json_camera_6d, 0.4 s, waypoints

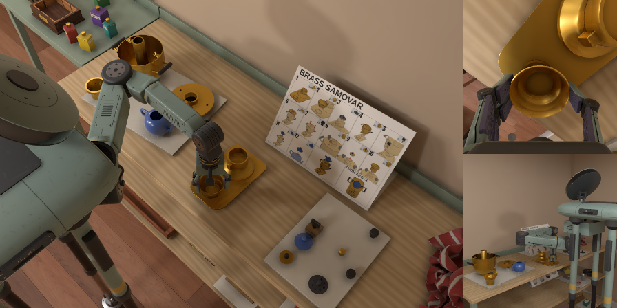R -61 98 1477, 1 59 81, 100 -2 0, 79. Base. Camera 1311, -1 -58 -81
{"arm": {"position": [-0.061, 0.098, 1.477], "rotation": [-0.017, -0.808, 0.589, 1.000, -0.021, 0.000], "gripper": 0.079}, "base": [0.000, 0.000, 0.000]}

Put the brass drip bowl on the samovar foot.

{"arm": {"position": [-0.066, 0.095, 1.485], "rotation": [-0.018, -0.810, 0.586, 1.000, -0.022, -0.001], "gripper": 0.070}, "base": [0.000, 0.000, 0.000]}
